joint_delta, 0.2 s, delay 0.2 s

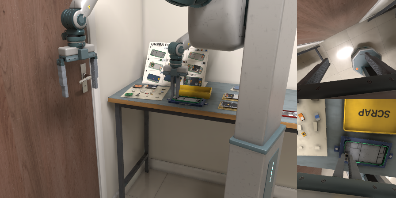R joints 66 53 -110 117 -124 64 -32, 431 -285 39, 0 0 -100, -96 -30 0, 14. L joints 114 -24 142 126 -84 -44 -95, 464 319 218, 0 0 -100, 0 -100 0, 128. Torso joints 910. Base. Camera -365 922 534, 60 -73 -34, -77 -63 0

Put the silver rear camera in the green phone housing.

R495499499495495495499496
